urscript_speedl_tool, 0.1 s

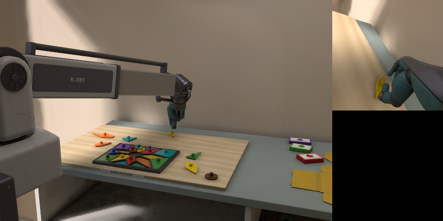R 25 444 1480, -1 100 0, -13 0 99, 9, tips 18 28 104, 18 67 106, 6 37 87, -8 31 78, -18 32 70. Base. Camera 489, 0 24 97, 100 0 0

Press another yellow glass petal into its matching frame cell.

speedl(in_tool([0.000, 0.006, 0.028, 0.00, 0.00, 0.00]), a=5)
rq_move(230)
set_thumb([0.000, 0.000, 0.000])
set_index([0.000, 0.000, 0.000])
set_middle([0.000, 0.000, 0.000])
set_ring([0.000, 0.000, 0.000])
set_little([0.000, 0.000, 0.000])
set_base([0.000, 0.000, 0.00])
